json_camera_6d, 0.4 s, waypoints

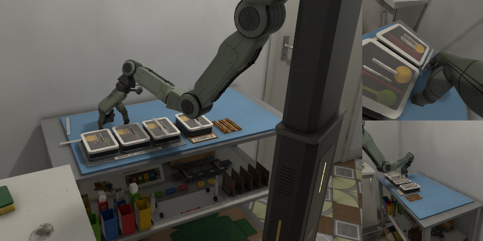R -287 29 1572, 7 88 48, -91 25 -33, 57, tips 20 4 149, 19 108 150, 8 52 89, -13 49 79. Base. Camera 1599, 1 -89 -45
{"arm": {"position": [-0.287, 0.029, 1.572], "rotation": [0.406, 0.413, -0.816, -0.911, 0.253, -0.325], "gripper": 0.057, "thumb": [0.020, 0.004, 0.149], "index": [0.019, 0.108, 0.150], "middle": [0.008, 0.052, 0.089], "ring": [-0.013, 0.049, 0.079]}, "base": [0.000, 0.000, 0.000]}

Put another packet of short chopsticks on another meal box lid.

{"arm": {"position": [-0.289, 0.005, 1.558], "rotation": [0.381, 0.416, -0.825, -0.922, 0.242, -0.303], "gripper": 0.057, "thumb": [0.020, 0.004, 0.149], "index": [0.019, 0.108, 0.150], "middle": [0.008, 0.052, 0.089], "ring": [-0.014, 0.048, 0.079]}, "base": [0.000, 0.000, 0.000]}
